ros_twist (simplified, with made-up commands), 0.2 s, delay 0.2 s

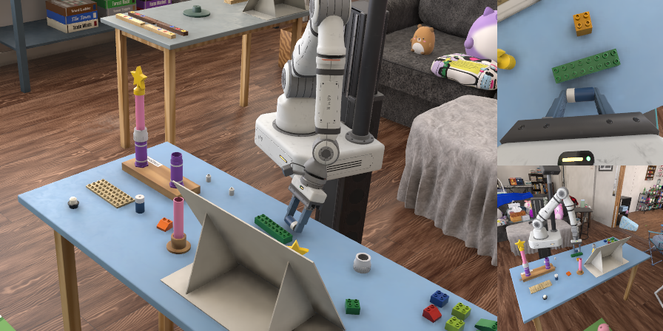R 269 364 26, 36 1 -93, -1 -100 -2, 49. Camera 1112 1711 1035, -40 -79 -47, -90 44 5

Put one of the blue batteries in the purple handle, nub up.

twist: {linear: {x: -0.034, y: 0.011, z: 0.000}, angular: {x: 0.00, y: 0.01, z: -1.33}}
gripper: {position: 0.047}
